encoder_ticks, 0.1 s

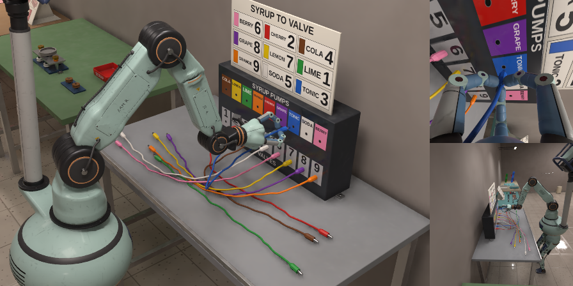R joints 12 31 126 -6 -63 45, 617 -111 208, 98 -11 -17, 5 -67 74, 10, tips 0 -13 132, 13 5 131, -11 5 131. Torso joints 305. Base. Camera -477 -1204 1101, 52 68 -52, 79 -61 0
2185,2405,3477,1979,1334,2556,10,0,-13,132,13,5,131,-11,5,131,305,0,0,2048

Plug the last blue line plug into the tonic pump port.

2185,2405,3477,1979,1334,2555,0,0,-8,128,7,2,127,-5,3,127,305,0,0,2048
